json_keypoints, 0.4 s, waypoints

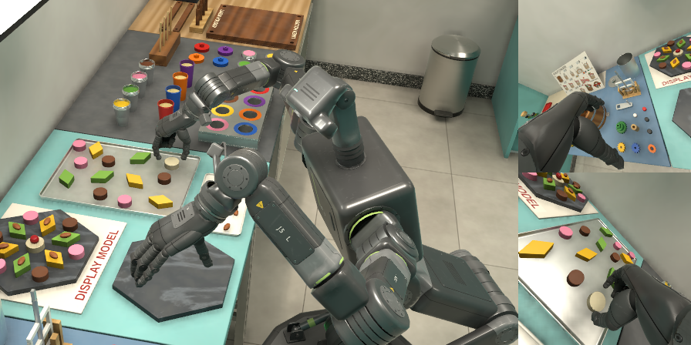R 439 -390 40, 0 0 -100, 99 -17 0, 33, tips 15 14 125, 15 79 126, 6 44 74, -10 40 66, -22 39 60. L 546 287 300, 0 0 -100, -100 0 0, 96, tips 15 12 123, 21 -106 124, 4 -106 125, -13 -107 122, -28 -104 102. Base. Camera 687 1130 1139, -25 -76 -60, -96 26 7
{"right": {"points": [439.6, -390.8, 160.4, 413.3, -385.8, 40.5, 465.1, -394.9, 40.2], "thumb": [15.3, 13.8, 124.6], "index": [15.2, 79.4, 125.6], "middle": [6.0, 43.6, 74.5], "ring": [-9.8, 40.4, 66.1], "little": [-21.5, 38.7, 59.6]}, "left": {"points": [546.1, 287.1, 420.2, 487.9, 287.1, 300.3, 603.9, 287.1, 300.0], "thumb": [15.1, 12.0, 123.1], "index": [21.1, -105.7, 124.2], "middle": [4.0, -106.2, 125.3], "ring": [-12.5, -106.9, 121.5], "little": [-28.1, -104.4, 102.2]}, "base": [0.0, 0.0, 0.000]}

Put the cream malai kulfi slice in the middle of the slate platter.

{"right": {"points": [438.2, -391.0, 140.3, 416.7, -386.9, 20.4, 458.7, -394.2, 20.2], "thumb": [15.3, 20.6, 124.6], "index": [15.3, 71.0, 125.6], "middle": [6.5, 43.6, 74.4], "ring": [-9.9, 40.8, 66.1], "little": [-21.2, 39.4, 60.0]}, "left": {"points": [545.9, 286.9, 420.2, 487.7, 286.8, 300.3, 603.7, 286.8, 300.2]}, "base": [-0.1, 0.0, 0.000]}
